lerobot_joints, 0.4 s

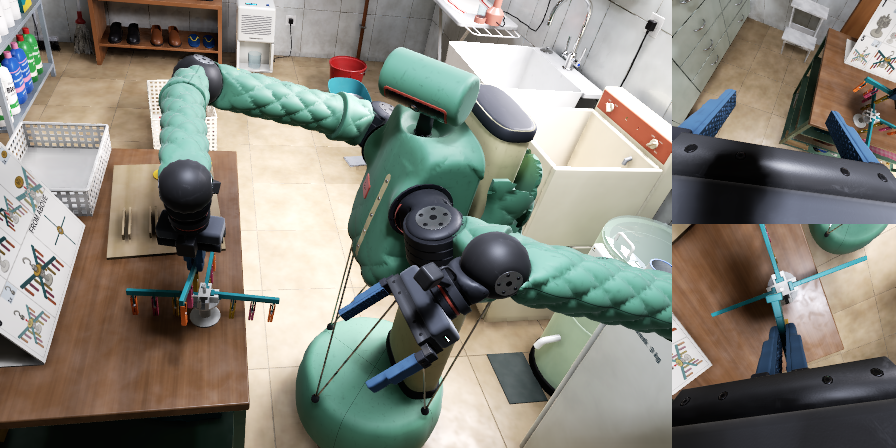R joints 108 -5 -85 86 -70 104 -163, 588 313 1046, -4 -17 -98, -97 24 0, 7. L joints 73 137 -44 132 -67 54 13, 361 643 1193, 78 7 -62, 11 -99 2, 110. Torso joints 487. Base. Camera 560 1081 1770, -23 -75 -62, -97 19 13
{"right_j1.pos": 108.0, "right_j2.pos": -5.2, "right_j3.pos": -84.9, "right_j4.pos": 85.8, "right_j5.pos": -69.8, "right_j6.pos": 103.9, "right_j7.pos": -163.3, "right_grip.pos": 6, "left_j1.pos": 72.6, "left_j2.pos": 137.4, "left_j3.pos": -43.7, "left_j4.pos": 132.1, "left_j5.pos": -66.5, "left_j6.pos": 53.9, "left_j7.pos": 13.1, "left_grip.pos": 100, "t1.pos": 487.3, "forward.pos": 0.0, "left.pos": 0.0, "turn_left.pos": 0.0}

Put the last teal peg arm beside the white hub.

{"right_j1.pos": 106.3, "right_j2.pos": -6.3, "right_j3.pos": -86.7, "right_j4.pos": 87.1, "right_j5.pos": -72.2, "right_j6.pos": 101.6, "right_j7.pos": -168.2, "right_grip.pos": 0, "left_j1.pos": 72.6, "left_j2.pos": 137.4, "left_j3.pos": -43.5, "left_j4.pos": 132.1, "left_j5.pos": -66.4, "left_j6.pos": 54.0, "left_j7.pos": 13.1, "left_grip.pos": 100, "t1.pos": 486.4, "forward.pos": 0.0, "left.pos": 0.0, "turn_left.pos": 0.0}
